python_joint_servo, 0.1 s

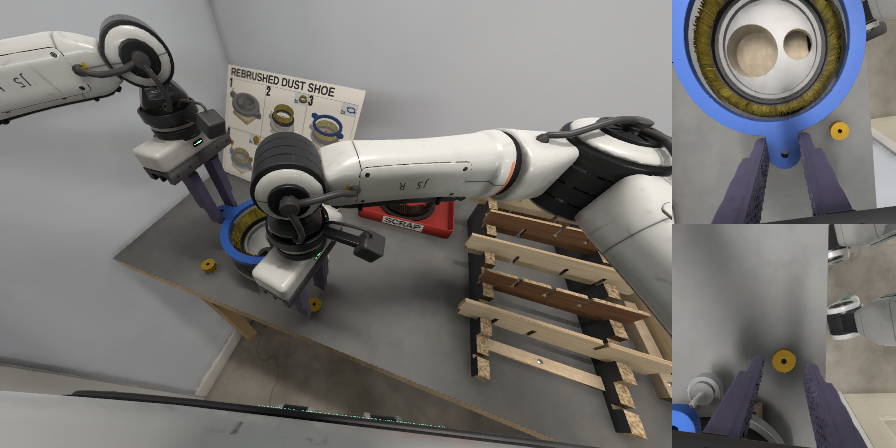R joints 91 2 -87 106 -89 92 -141, 308 63 63, 0 0 -100, -91 42 0, 42. L joints 106 54 -97 105 -79 94 -55, 445 262 122, 0 0 -100, -96 27 0, 32. Torso joints 340. Base. Head 5 49. Camera 148 7 446, 65 6 -76, 9 -100 0
right.servo_j([1.582, 0.034, -1.527, 1.848, -1.546, 1.613, -2.467])
right.gripper.move(0.042)
left.servo_j([1.853, 0.948, -1.688, 1.834, -1.382, 1.635, -0.957])
left.gripper.move(0.032)
torso.move(0.340)
base.move(0.000, 0.000, 0.000)
head.move(0.089, 0.856)

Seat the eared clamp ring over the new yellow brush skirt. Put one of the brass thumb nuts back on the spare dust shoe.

right.servo_j([1.583, 0.035, -1.527, 1.848, -1.546, 1.613, -2.466])
left.servo_j([1.834, 0.953, -1.695, 1.845, -1.398, 1.616, -0.944])
left.gripper.move(0.000)
head.move(0.087, 0.856)
